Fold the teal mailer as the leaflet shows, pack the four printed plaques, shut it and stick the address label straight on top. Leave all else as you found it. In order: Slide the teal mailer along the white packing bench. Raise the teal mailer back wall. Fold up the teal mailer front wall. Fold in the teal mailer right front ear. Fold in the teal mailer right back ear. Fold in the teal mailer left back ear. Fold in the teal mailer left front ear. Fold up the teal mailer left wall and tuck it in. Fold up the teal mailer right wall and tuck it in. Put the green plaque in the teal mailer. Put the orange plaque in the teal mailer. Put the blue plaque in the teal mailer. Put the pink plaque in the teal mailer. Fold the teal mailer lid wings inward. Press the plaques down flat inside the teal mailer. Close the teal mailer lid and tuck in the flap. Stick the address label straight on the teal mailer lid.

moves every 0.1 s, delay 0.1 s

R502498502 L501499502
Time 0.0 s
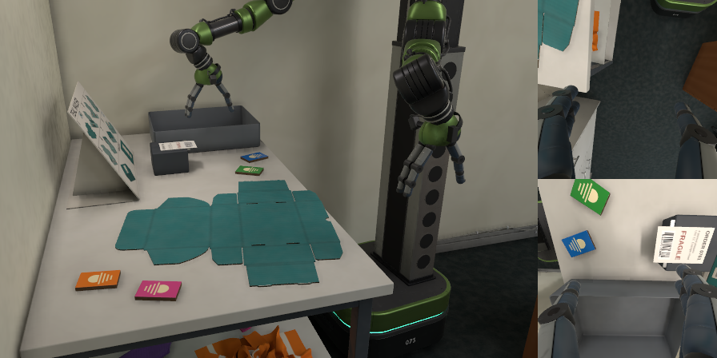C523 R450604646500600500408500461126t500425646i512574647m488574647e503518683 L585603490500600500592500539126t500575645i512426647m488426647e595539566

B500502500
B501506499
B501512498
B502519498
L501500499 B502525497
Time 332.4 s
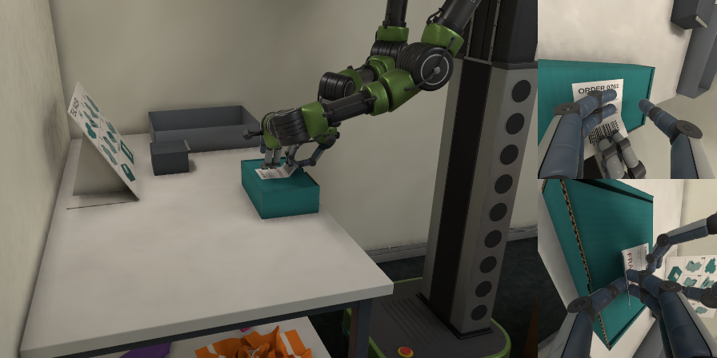C523 R515621570428567481435426483000t500493644i512505646m488506646e594560647 L496616569480580557480440577029t500524645i512477646m488477647e589551540

hold
hold
L501503500
L502507500500499500500
L502511500
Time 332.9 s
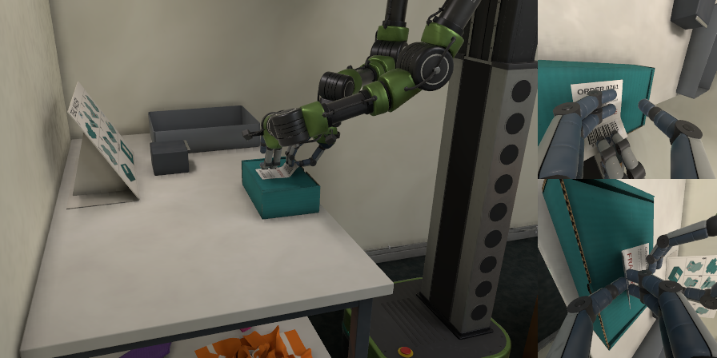C523 R515621570429567481435426483000t500493644i512505646m488506646e594560647 L496617569480580557480440577029t500524645i512477646m488477647e589550540

L502513500
L502513500
L501512500
L501510501
L501510502
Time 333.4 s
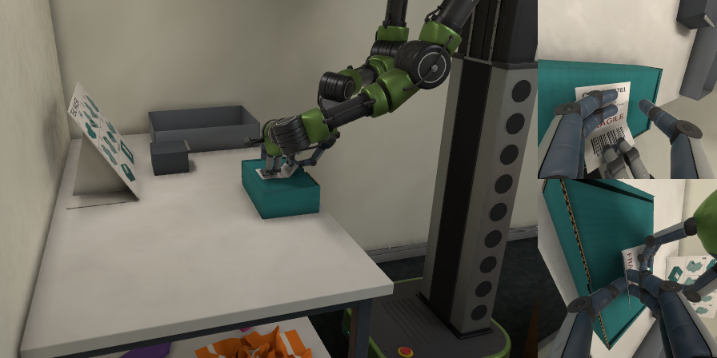C523 R515621570428567481435426483000t500493644i512505646m488506646e594560647 L496621568479580557479440577025t500524645i512481645m488482645e587549539

L501509503i500494502m500493502
L501508503i500492503m500490503
R500499500 Li500490504m500488504
Li500489504m500486504
Li500487504m500485504
Li500486505m500484505
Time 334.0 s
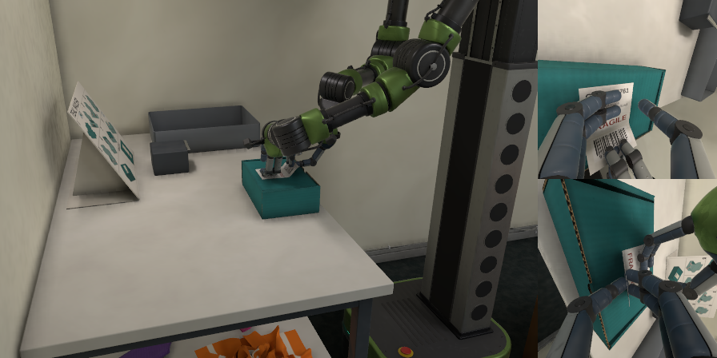C523 R515621570428567481435426483000t500493644i512505646m488506646e594560647 L496622568480580556479440577023t500524645i512483644m488484644e586549539

Rt500504498i500494497m500495498 Li500485505m500482505
R499498500t500501500i500499500m500499500 Li500484505m500481505
Rt500499500i500502500m500502500 Li500483505m500480505
R498497500t500497500i500503500m500503500 Li500482505m500479505
R499497500t500496500i500504500m500504500 Li500481505m500478505
R501497501t500492500i500509500m500508500 Li500480504m500477504
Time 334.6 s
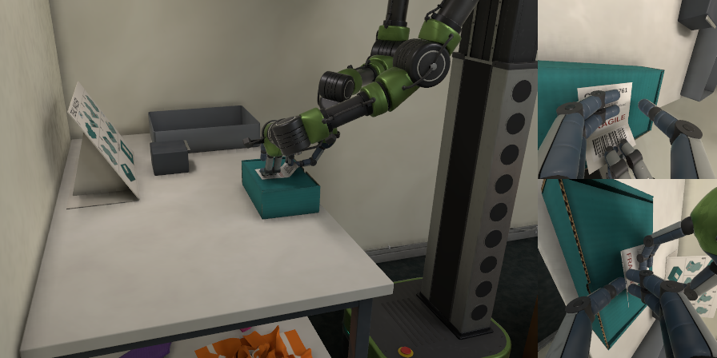C523 R515621570428567481435426483002t500489645i512508646m488509646e594560646 L496621568479580556479440577025t500524645i512481646m488482645e586549539

R505498502t500492500m500507500 Li500480504m500476504
R511500504t500493500 Li500479504m500475504
R518500505i500503500 Li500478504m500474504
R525500507t500499499 Lm500473504
R532497511m500501500 Li500477504m500473504
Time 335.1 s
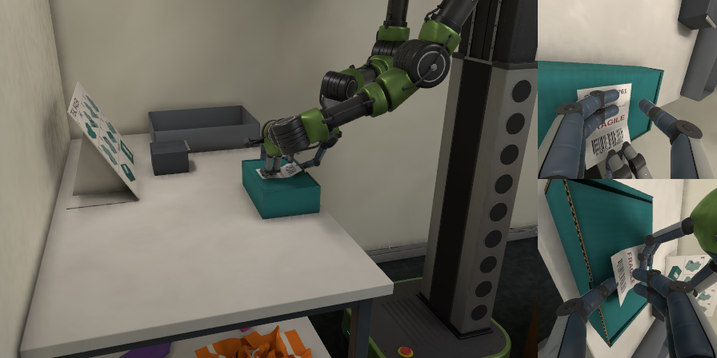C523 R518621571428566481436425483020t500479646i512516646m488515647e596561649 L496621568480580557479440577026t500524645i512481646m488481646e587549540

R536495516t500501498 Lm500472504
R537490526 Li500476504m500471504
R532483537t500502498 Li500476503m500470504
R525478544 Li500488501m500469504
R517477545t500502499 Li500511498m500466505
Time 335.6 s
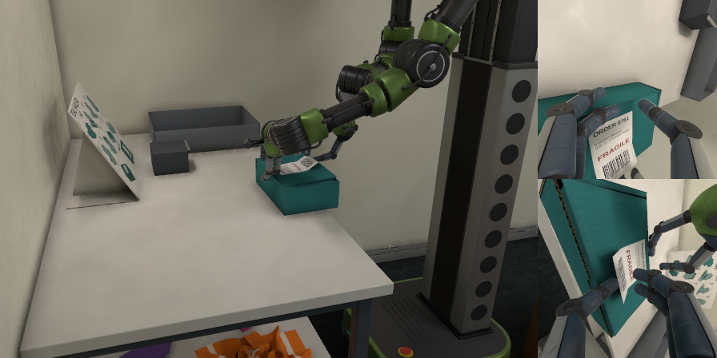C523 R531616582428567481435426483018t500481645i512516646m488516647e605561662 L496623568480580556478441577043t500524645i512460649m488468649e586549539

R510482535 Li500516497m500492500
R505489520t500501500 Li500513498m500517498
R503495509 Li500507499m500522497
Rt500501501 Lm500516498
hold
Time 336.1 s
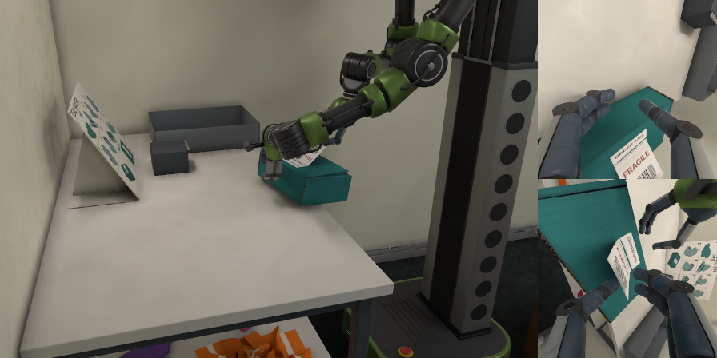C523 R533611591429567481435426483017t500482645i512516646m488516647e610559670 L496624569480580557479440577032t500524645i512476647m488474647e585548539

hold
hold
hold
hold
R501500500
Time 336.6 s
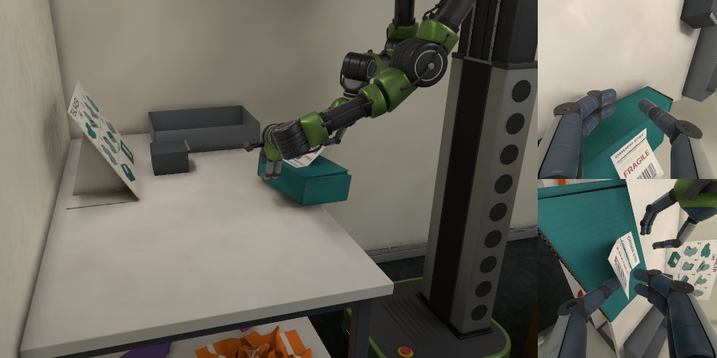C523 R533611591429567481435426483017t500482645i512516646m488516647e610559670 L496624569480580557479440577030t500524645i512477647m488476647e585548539

hold
hold
Rt500499500
hold
L502492502
